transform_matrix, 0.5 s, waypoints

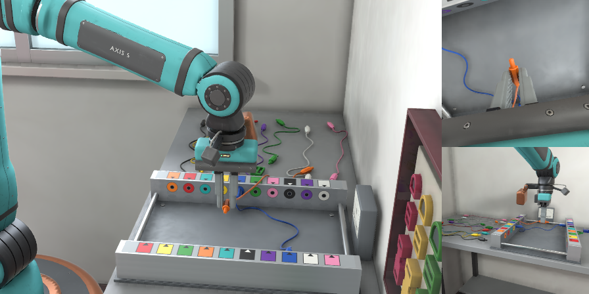R 618 -141 93, 1 1 -100, -100 0 -1, 12. Camera 710 -1122 651, -10 91 -41, 99 11 0
matrix: -0.002 -1.000 0.008 0.618 -1.000 0.002 0.011 -0.141 -0.011 -0.008 -1.000 0.093; gripper: 0.012

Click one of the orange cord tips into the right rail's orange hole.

matrix: -0.002 -1.000 0.000 0.595 -1.000 0.002 0.001 -0.210 -0.001 0.000 -1.000 0.051; gripper: 0.000
